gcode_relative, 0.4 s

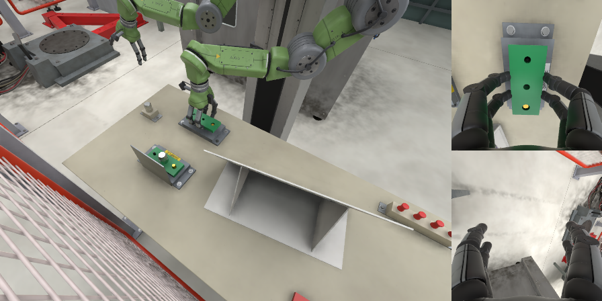R 307 -560 116, 13 -42 -90, 36 -83 43, 126, tips 18 -74 147, 18 74 147, -18 74 147, -18 -74 147. L 298 -36 52, 0 1 -100, -98 -22 -1, 48, tips 18 32 146, 18 -32 146, -18 -32 146, -18 32 146. Base. Camera 633 427 643, -41 -41 -82, -72 69 1

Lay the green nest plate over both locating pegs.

T2 G91 G1 X0.1 Y-0.5 Z-9.3 A0.0 B0.0 C0.0 S32.4
